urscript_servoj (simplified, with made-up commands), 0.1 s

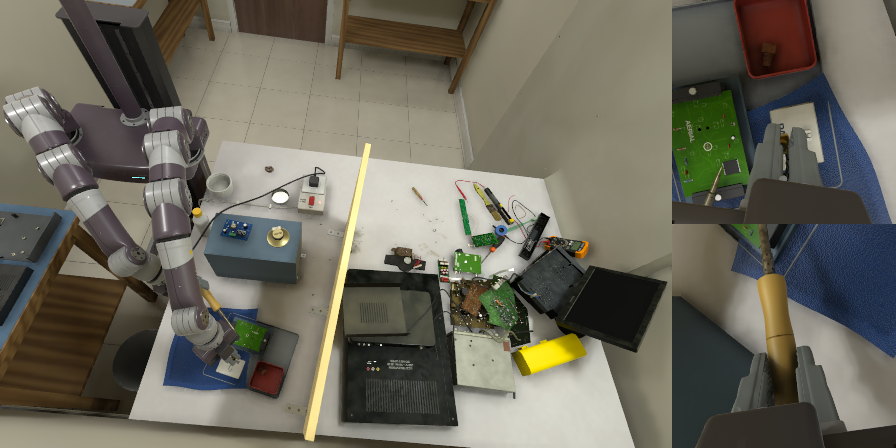R joints -44 62 26 30 37 45 -12, 453 322 93, -4 55 -83, 54 -69 -48, 23. L joints 20 69 5 48 -18 43 47, 629 451 76, 19 29 -94, 83 -55 -1, 8. Torso joints 657. Base. Camera 761 651 1058, -51 4 -86, -7 99 9
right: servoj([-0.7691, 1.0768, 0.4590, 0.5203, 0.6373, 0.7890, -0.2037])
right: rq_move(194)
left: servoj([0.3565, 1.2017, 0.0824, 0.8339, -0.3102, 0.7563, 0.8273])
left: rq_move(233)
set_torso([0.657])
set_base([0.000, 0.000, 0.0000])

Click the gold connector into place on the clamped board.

right: servoj([-0.7682, 1.0758, 0.4608, 0.5196, 0.6391, 0.7883, -0.2103])
right: rq_move(255)
left: servoj([0.4181, 1.0577, 0.1725, 1.0052, -0.3303, 0.6337, 0.8091])
left: rq_move(255)
set_base([0.000, 0.000, -0.0001])
